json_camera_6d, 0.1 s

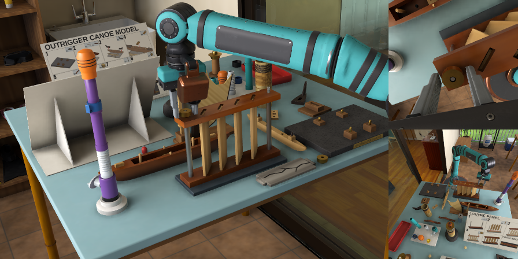R -22 -47 1250, 7 90 44, 94 -21 26, 39. Camera 724, -7 -90 -44
{"arm": {"position": [-0.022, -0.047, 1.250], "rotation": [-0.323, -0.395, 0.860, 0.944, -0.206, 0.259], "gripper": 0.039}}

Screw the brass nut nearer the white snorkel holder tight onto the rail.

{"arm": {"position": [-0.023, -0.048, 1.250], "rotation": [-0.650, -0.289, 0.703, 0.756, -0.337, 0.561], "gripper": 0.039}}
